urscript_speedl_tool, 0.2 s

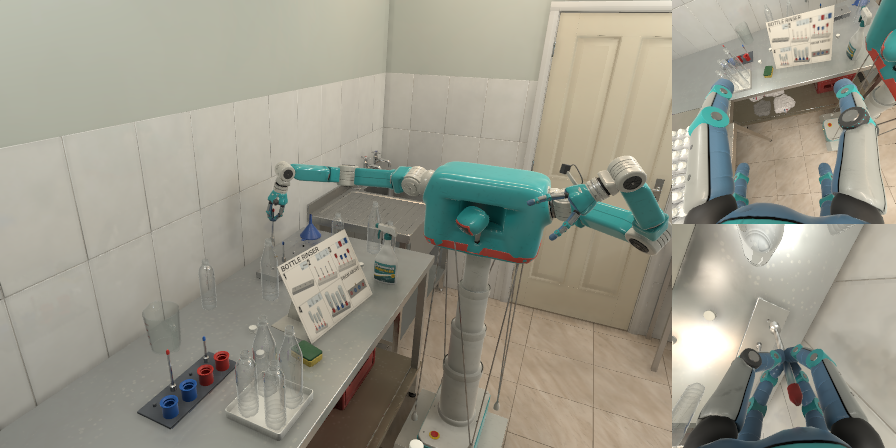R -255 748 1838, -25 97 -2, -67 -16 73, 2, tips 0 -6 122, 7 0 122, 0 9 123, -8 0 122. L 571 463 1168, -69 67 28, 5 -34 94, 126, tips 0 73 123, 73 0 123, 0 -73 123, -73 0 123. Base. Camera 1041, 1 39 92, 100 -1 0

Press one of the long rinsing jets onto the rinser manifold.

speedl(in_tool([-0.081, 0.069, 0.218, 0.04, -0.04, 0.09]), a=5) # right
rq_move(255) # right
set_thumb([0.000, 0.000, 0.000]) # right
set_index([0.000, 0.000, 0.000]) # right
set_middle([0.000, 0.000, 0.000]) # right
set_ring([0.000, 0.000, 0.000]) # right
speedl(in_tool([0.000, 0.000, 0.000, 0.00, 0.00, 0.00]), a=5) # left
rq_move(0) # left
set_thumb([0.000, 0.000, 0.000]) # left
set_index([0.000, 0.000, 0.000]) # left
set_middle([0.000, 0.000, 0.000]) # left
set_ring([0.000, 0.000, 0.000]) # left
set_base([0.000, 0.000, 0.00])
